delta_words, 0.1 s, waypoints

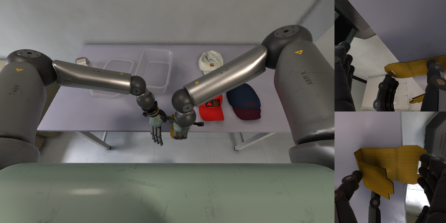R 68 624 272, 2 96 27, -6 27 -96, 99, tips 0 -59 145, 23 58 147, 0 57 147, -23 58 147. L -9 650 253, 35 90 -25, 55 2 84, 126, tips 0 76 145, 23 -74 147, 0 -74 147, -23 -74 147. Base. Head 0 60. Camera 1419, 0 87 50, 100 0 0

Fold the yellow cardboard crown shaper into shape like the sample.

R left 2 down 8 near 23 tipaway 14 tipright 1 close 1t500501500i500500500m500500500r500500500 L left 1 down 4 tipnear 1 tipleft 1 close 9t500496502 B500500500 E502498
